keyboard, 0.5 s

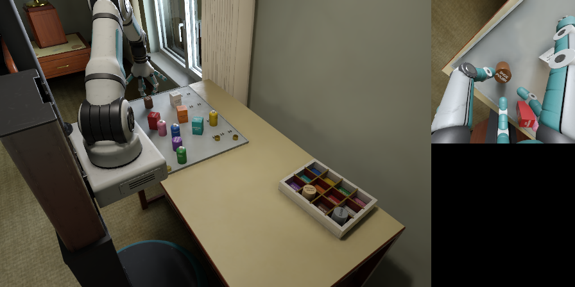R -333 695 1230, 1 100 0, 50 -1 -87, 58, tips 0 -36 146, 112 -37 129, 22 30 146, -22 30 147, -113 -37 129. Base. Camera 799, 0 64 77, 100 0 0

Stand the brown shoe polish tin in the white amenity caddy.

> a1 f5 w1
